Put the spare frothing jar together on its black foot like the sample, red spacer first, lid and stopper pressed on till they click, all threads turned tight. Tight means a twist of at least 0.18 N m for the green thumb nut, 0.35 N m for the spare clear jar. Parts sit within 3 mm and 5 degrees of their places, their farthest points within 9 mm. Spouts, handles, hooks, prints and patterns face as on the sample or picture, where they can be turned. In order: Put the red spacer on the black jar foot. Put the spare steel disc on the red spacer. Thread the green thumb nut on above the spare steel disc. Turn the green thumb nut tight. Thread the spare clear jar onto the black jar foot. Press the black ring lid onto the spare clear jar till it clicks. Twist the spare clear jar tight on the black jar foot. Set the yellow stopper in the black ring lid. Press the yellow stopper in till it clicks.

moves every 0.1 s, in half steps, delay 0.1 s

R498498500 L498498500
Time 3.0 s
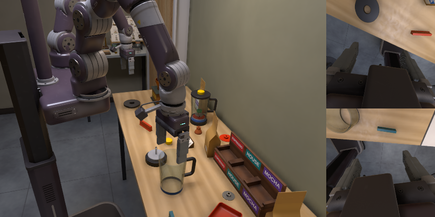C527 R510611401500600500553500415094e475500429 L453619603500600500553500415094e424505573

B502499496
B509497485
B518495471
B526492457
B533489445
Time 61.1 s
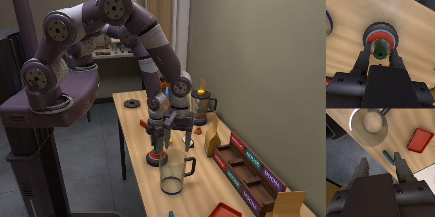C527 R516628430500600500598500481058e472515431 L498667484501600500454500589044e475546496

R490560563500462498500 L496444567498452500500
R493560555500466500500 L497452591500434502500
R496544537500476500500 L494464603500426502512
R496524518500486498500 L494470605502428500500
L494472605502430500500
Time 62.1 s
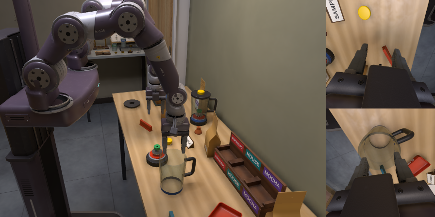C527 R514642442500600500600500509058e478525440 L495648533500600499401500488056e473525530

L480496608502416502500
L477498609502418502500
R498498498 L472500607502422500500
L468500604502420500500
L466500600502416502500
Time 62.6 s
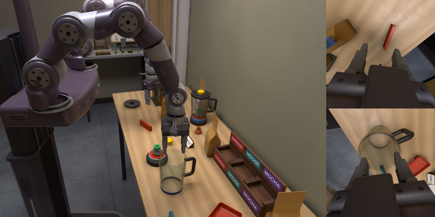C527 R514642442500600500600500509058e478525440 L490648559500600499431499428056e468524551

L463508596502408502500
L463520590502404500500
L459530590502406500500
L457538591502414502500
L455544591502422502500
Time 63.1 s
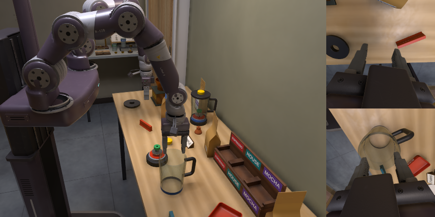C527 R514642443500600500600500509058e478525440 L481652584500600499507499400056e462528569

L456548589502430500500
L456550587502434500500
L454552585502438500500
L456554583502438500500
L459552578502438500500
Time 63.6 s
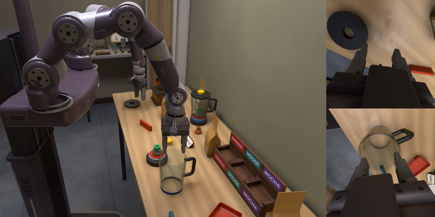C527 R514642443500600500600500509058e478525440 L468667610500600499570499429056e453543587

L466542562502446502500
L474530545502460502500
L486516523504478500500
hold
hold
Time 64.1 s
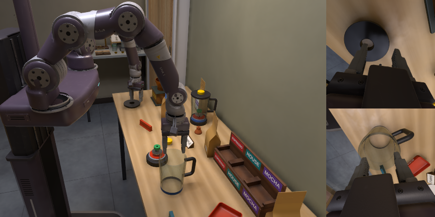C527 R514642443500600500600500509058e478525439 L461676622500600499591500459056e447555595

hold
L498498500500500500500
hold
R496510498 L498504496
R494530497 L497516492
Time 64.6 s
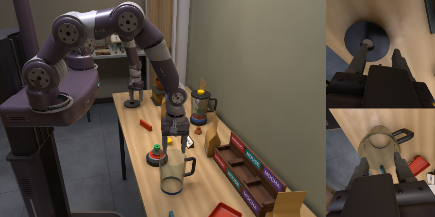C527 R514642443500600500600500509058e478525440 L461676622500600500591500459056e447555595

R494542497 L499524492
R498542496 L499522494
R498530498 L498518498
R498514498 L498516498
R496502498500500498536 L498512498
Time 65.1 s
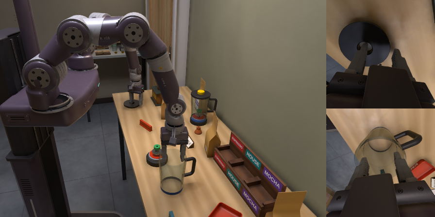C527 R514651442500600500600500509058e481532440 L461682621500600500591500459056e448560595

L498506498
R498500498
hold
hold
hold
L498498498500500500460
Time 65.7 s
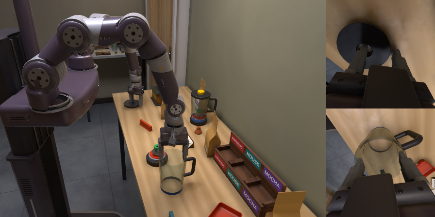C527 R513651442500600500600500509078e482532440 L461683621500600500591500459056e448562596

L498498498500500500460
L498498498500500500490
L498498498500500500490
L498498498500500500490
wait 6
L498498496
hold
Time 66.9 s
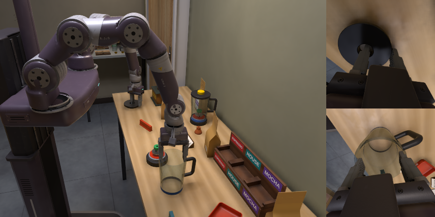C527 R513651442500600500600500509078e482532440 L461683621500600500591500459045e447562596

hold
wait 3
R498480498
R496456502500496500500
R494430517500472500500
R485418532500446500500
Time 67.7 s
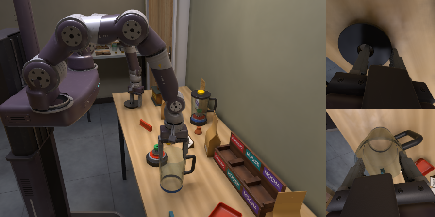C527 R513647443500600500600500510078e480529440 L461683621500600500591500459045e448562596

R482414544500430500500
R479416550500424500500
R476430561502418500500
R473446573502412500500 L500498498
R468472582500412500500
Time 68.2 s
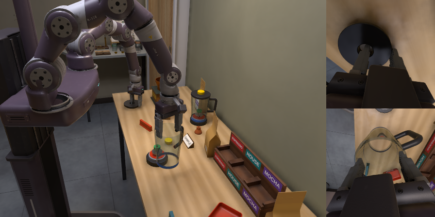C527 R509628453500600500580500560078e469513447 L461683621500600500591500459045e448562596

R464494588500412500500
R464514588502416500500
R466524584502424500500
R472522565502442500500
R480516544502460500500
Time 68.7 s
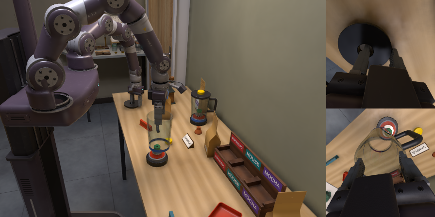C527 R500627478500600499506501600078e464512460 L461683621500600500591500459045e448562595

R490510521502478502500
R497502506
hold
hold
hold
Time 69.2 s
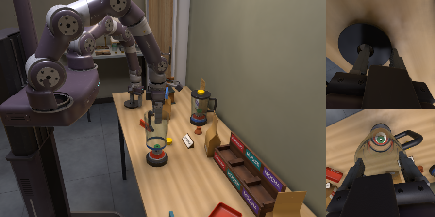C527 R497629484499600500487500599078e464514464 L461683621500600500591500459045e448562595

hold
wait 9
R500514498
R500530498
R500542500
R500544500
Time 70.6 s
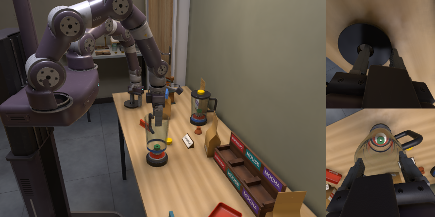C527 R498634484500600500487500599078e465517465 L461683621500600500591500459045e448562595

R500540498
R498530496
R498520498500500498500
R498514498
R498510498
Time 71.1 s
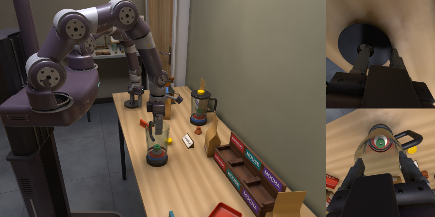C527 R498643484500600500487500599078e469524467 L461683621500600500591500459045e448562595

R498508498500508500500
R498504498500548500500
R498506496500592500500
R498506496500612500500
R498506496500620500500
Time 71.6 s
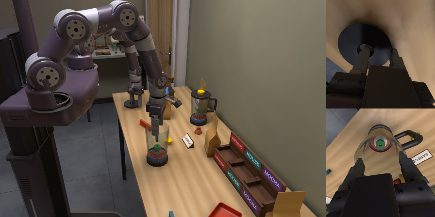C527 R498645485500600500532500595078e470526468 L461683621500600500591500459045e448562595

R498506496500618500500
R498506496500620500500
R498506498500618500500
R498506498500618500500
R500506498500618500500
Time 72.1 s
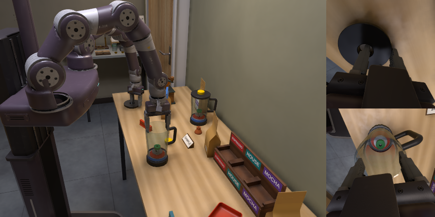C527 R498645484500600500599500515078e470526467 L461683621500600500591500459045e448562595

R500506498500618500500
R500506498500618500500
R500506498500618500500
R502506498498618500500
R502506498498618500500
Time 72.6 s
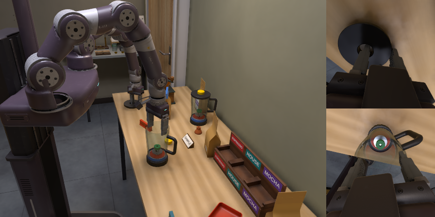C527 R498645484500600500559500419078e470526467 L461683621500600500591500459045e448562595

R502506496500618498500
R500506496500616498500
R502506498498616500500
R500506496498618500500
R500506496498618500500
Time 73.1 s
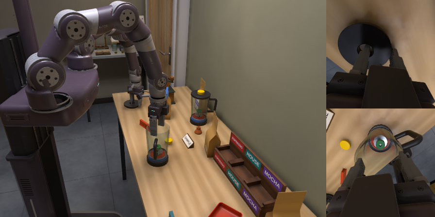C527 R498645485500600500456500410078e470526468 L461683621500600500591500459045e448562595

R500506496498618500500
R499506494498618500500
R497506494498618500500
R497506494498616502500
R497506494500618502500
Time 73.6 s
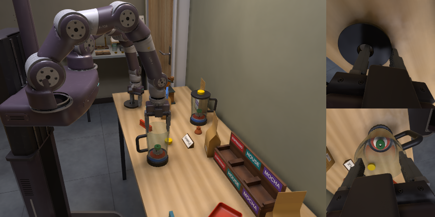C527 R498645485501600500400501499078e470527468 L461683621500600500591500459045e448562595

R497506494500618502500
R495504494498610502500
R495502494500570502500
R493500495500526502490
R494500497500504502490
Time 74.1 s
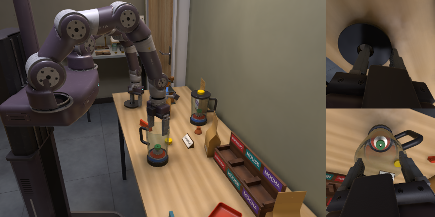C527 R498646484500600500433500574079e470527467 L461683621500600500591500459045e448562595

R492500497500500502492
R496498498500500500495
R498498498
hold
hold
hold
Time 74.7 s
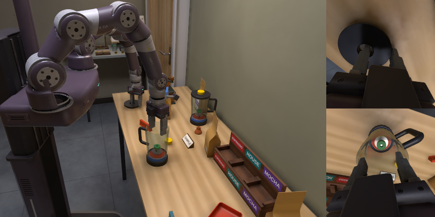C527 R498646484500600500434500575064e470527467 L461683621500600500591500459045e448562595

hold
R498498498500456500500
R498498498500412500500
R498498498500394500500
R498498500500394500500
R498498500500394500500
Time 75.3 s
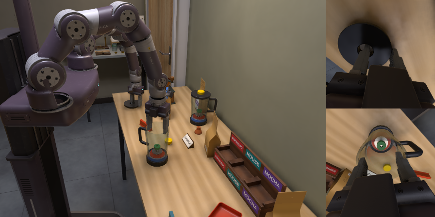C527 R498645484500600500405500533064e470526468 L461683621500600500591500459045e448562595

R498498498500396500500
R498498498500394502500
R498498498500396502500
R498498500502394500500
R498498500502396500500
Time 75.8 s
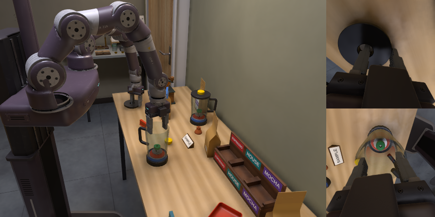C527 R498645485500600499421499439064e470527468 L461683621500600500591500459045e448562595

R498498498500394500500
R498498498500394500500
R498498500500394500500
R498498500500396500500
R498498498500396500500
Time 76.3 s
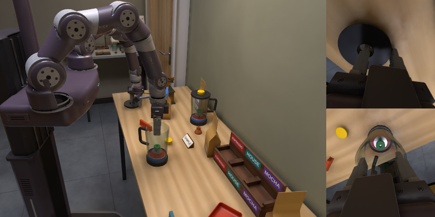C527 R498645485500600500507500400064e469526468 L461683621500600500591500459045e448562595

R500498498500402500500
R500500498500440500500
R498500498500478500530
hold
R498500498
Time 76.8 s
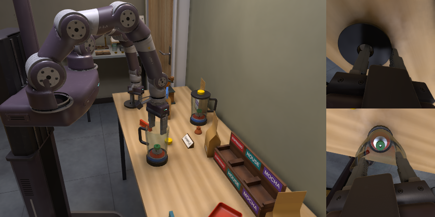C527 R498645485500600500567500426064e470527468 L461683621500600500591500459045e448562595

hold
R498502498500508500500
R498504498500548500500
R498508498500592500500
R498512498500614500500
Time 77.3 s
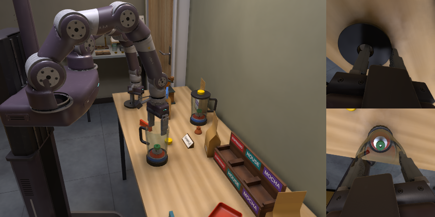C527 R498645485500600500556500417078e470527468 L461683621500600500591500459045e448562595

R498514498500616500500
R498516498500618500500
R498518500500616500500
R498520500500616500500
R498522500500616498500
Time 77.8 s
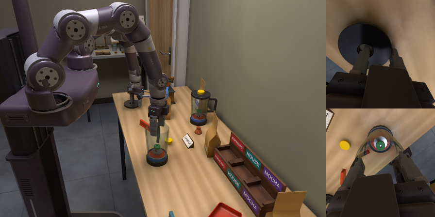C527 R498646485500600500456500410079e470527468 L461683621500600500591500459045e448562595

R498522500500608498500
R498522500500600500500
R498522500500596500500
R500520500500588498500
R500520496498556500500
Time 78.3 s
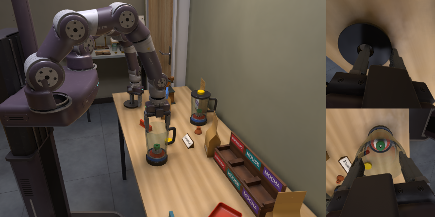C527 R498646485499600500403500477079e470528468 L461683621500600500591500459045e448562595

R500520496
hold
hold
hold
R499522494500528500500
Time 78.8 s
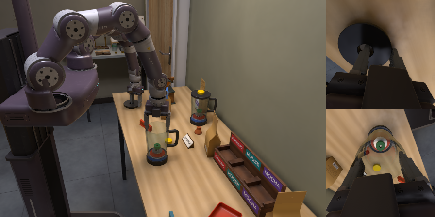C527 R498646486500600500400500509079e470527468 L461683621500600500591500459045e448562595

R499522494500550500500
R499522494498540500500
hold
hold
R495522494500506500500
hold
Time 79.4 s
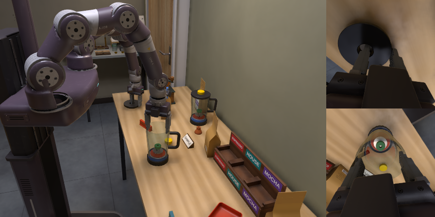C527 R498646486500600500405500530079e470528468 L461683621500600500591500459045e448562595

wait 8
R495510494500504500500
R495500494500502500500
R495496494
R495496494500498500500
R496496496498486500500
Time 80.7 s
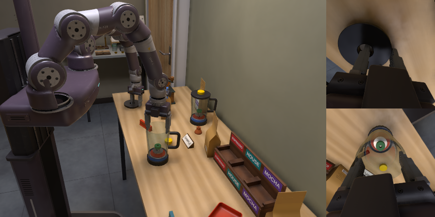C527 R498646485500600501405500531079e470527468 L462683621500600500591500459045e448562595

R498498496498476500500
R498498498500482500500
hold
hold
R496498498500500500490
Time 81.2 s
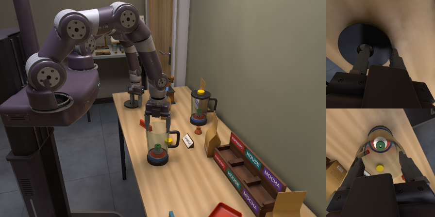C527 R498646485500600500402500518079e470527468 L462683621500600500591500459045e448562595

R496498496500500500490
R498498496500500500490
R500498498500500502491
hold
hold
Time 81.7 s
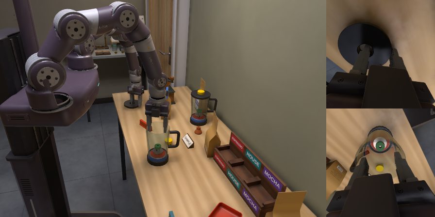C527 R498645485500600500402500518060e470527468 L461683621500600500591500459045e448562595

hold
hold
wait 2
R498478498 L500474496
R497454492 L501448490
R497440470500508500500 L511428469500512500500
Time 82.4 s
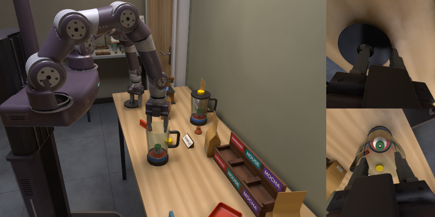C527 R498645485499600500402499518060e469526467 L461683621500600499591500459045e448560595

R501438444500518500500 L521418448500524500500
R504450417500526500500 L528414435500528500500
R505466403500530500500 L531416431498530500500
R504480397498530500500 L531418431498530500500
R502488397498530500500 L530420433498530500500
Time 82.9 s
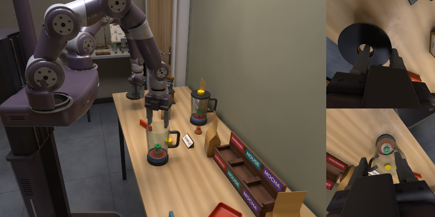C527 R499630469500600501406500535060e465514455 L468661608500600500581500442045e452538586

R502496395498532500500 L529420431498528500500
R502502393498534500500 L531420429498526500500
R504512395498532500500 L531424425498526500500
R504522395498532500500 L532428420500526500500
R502532399498530500500 L534436416498530500500
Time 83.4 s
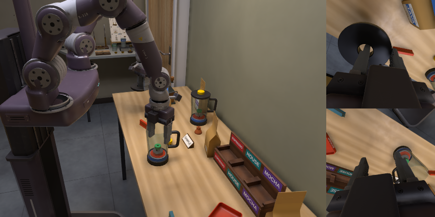C527 R500629445500600501419500558060e467512439 L475642592500600500566500425045e454519569

R503536405498528500500 L536444412498534500500
R501530426498522500500 L535458406498540500500
R501522448498516498500 L535472402498546500500
R499512472 L528486397498548500500
R499504490498504500500 L522494393498548500500
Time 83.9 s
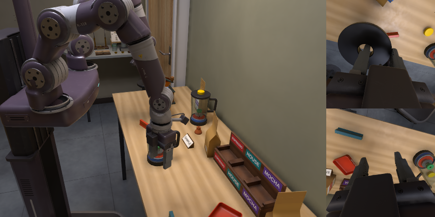C527 R502637422500600501435499576060e471518426 L485628569500600501539501408045e456508551

R498500498 L516498392498544500500
R498498500500500500500 L515500390498538500500
L513500390498532498500
L511498390498530498500
L509498391498528500500
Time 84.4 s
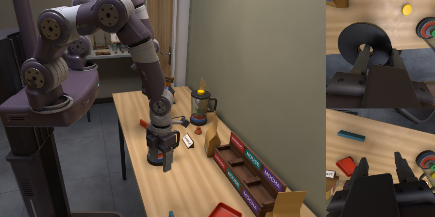C527 R502638420500600500437500578060e471519425 L492627538500600501499501400045e459507534

L509498389498526500500
R498500500 L507498391498522500500
L507498389498522500500
L507498389498522500500
L507500391496522500500
